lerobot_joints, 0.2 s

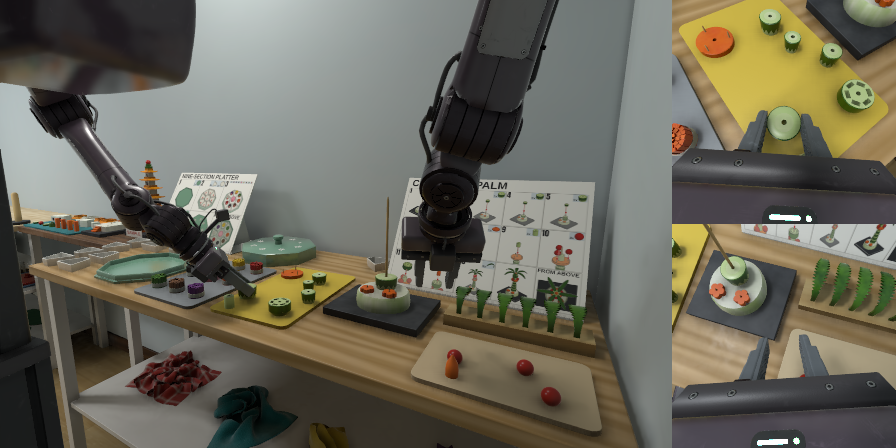R joints -15 99 -56 116 16 -12 -101, 330 -401 902, 56 13 -82, 23 -97 0, 36. L joints 50 35 -123 98 21 -31 -116, 372 9 819, 50 -49 -71, -71 -71 -1, 39. Torso joints 871. Base. Camera -249 -471 1095, 91 38 -18, 39 -92 0
{"right_j1.pos": -14.8, "right_j2.pos": 98.5, "right_j3.pos": -56.1, "right_j4.pos": 115.9, "right_j5.pos": 16.5, "right_j6.pos": -11.7, "right_j7.pos": -101.5, "right_grip.pos": 33, "left_j1.pos": 49.9, "left_j2.pos": 35.2, "left_j3.pos": -123.4, "left_j4.pos": 98.0, "left_j5.pos": 21.2, "left_j6.pos": -31.2, "left_j7.pos": -115.7, "left_grip.pos": 36, "t1.pos": 871.4, "forward.pos": 0.0, "left.pos": 0.0, "turn_left.pos": 0.0}

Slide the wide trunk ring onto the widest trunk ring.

{"right_j1.pos": -14.8, "right_j2.pos": 98.5, "right_j3.pos": -56.1, "right_j4.pos": 115.8, "right_j5.pos": 16.4, "right_j6.pos": -11.7, "right_j7.pos": -101.5, "right_grip.pos": 33, "left_j1.pos": 52.1, "left_j2.pos": 35.9, "left_j3.pos": -121.8, "left_j4.pos": 102.2, "left_j5.pos": 18.0, "left_j6.pos": -34.0, "left_j7.pos": -115.3, "left_grip.pos": 34, "t1.pos": 871.5, "forward.pos": 0.1, "left.pos": 0.0, "turn_left.pos": 0.0}
